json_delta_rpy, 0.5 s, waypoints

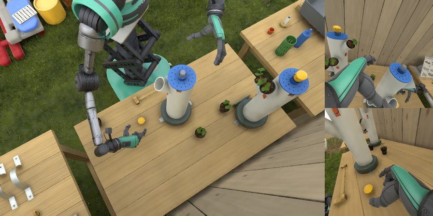R 334 -469 69, -18 74 -65, 97 24 0, 47, tips 15 4 124, 15 89 126, 7 43 74, -10 40 66, -21 39 59. L 478 -144 439, -27 -77 -57, -94 34 -1, 96, tips 16 27 114, 21 -121 115, 4 -121 116, -12 -122 112, -28 -115 94. Base. Camera 571 -629 1138, -16 29 -95, 88 48 0

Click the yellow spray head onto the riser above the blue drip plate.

{"right": {"position": {"x": -4.5, "y": 14.6, "z": -14.3}, "rotation": {"roll": -0.1, "pitch": 0.2, "yaw": 0.1}, "grip": 0.43, "thumb": {"thumb_x": 0.0, "thumb_y": 5.0, "thumb_z": 0.0}, "index": {"index_x": 0.0, "index_y": -4.0, "index_z": 0.0}, "middle": {"middle_x": 0.0, "middle_y": 0.0, "middle_z": 0.1}, "ring": {"ring_x": 0.0, "ring_y": 0.0, "ring_z": -0.3}, "little": {"little_x": -0.4, "little_y": 0.0, "little_z": -0.7}}, "left": {"position": {"x": -0.1, "y": 0.2, "z": 0.0}, "rotation": {"roll": 0.0, "pitch": 0.2, "yaw": 0.2}, "thumb": {"thumb_x": -0.1, "thumb_y": 0.2, "thumb_z": -0.1}, "index": {"index_x": 0.1, "index_y": 0.8, "index_z": 0.4}, "middle": {"middle_x": 0.0, "middle_y": 0.0, "middle_z": 0.1}, "ring": {"ring_x": 0.1, "ring_y": 0.0, "ring_z": -0.1}, "little": {"little_x": -0.8, "little_y": -2.8, "little_z": -3.0}}, "base": {"forward": -0.2, "left": -0.1, "turn_left": 0.0}}
